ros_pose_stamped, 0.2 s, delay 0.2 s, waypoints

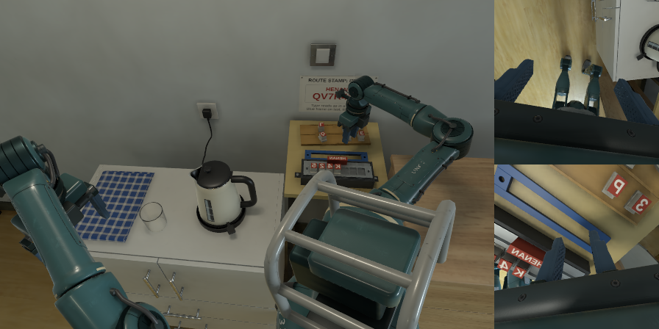R 196 -658 96, 4 -1 -100, -35 -94 0, 34. L 506 127 400, 0 0 -100, 0 -100 0, 110. Base. Camera 36 242 934, 37 -56 -74, -88 -48 -8
right_pose: {position: {x: 0.1959, y: -0.6579, z: 0.0959}, orientation: {x: 0.984, y: -0.178, z: 0.020, w: 0.004}}
right_gripper: {position: 0.0336}
left_pose: {position: {x: 0.5063, y: 0.1266, z: 0.4002}, orientation: {x: 1.000, y: 0.000, z: 0.001, w: 0.000}}
left_gripper: {position: 0.1100}
base: {forward: 0.0000, left: 0.0000, turn_left: 0.000}

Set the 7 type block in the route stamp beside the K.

right_pose: {position: {x: 0.1985, y: -0.7618, z: 0.0922}, orientation: {x: 0.884, y: -0.465, z: 0.040, w: 0.026}}
left_pose: {position: {x: 0.5058, y: 0.1263, z: 0.4001}, orientation: {x: 1.000, y: 0.000, z: 0.001, w: 0.000}}
base: {forward: 0.0004, left: -0.0002, turn_left: 0.000}
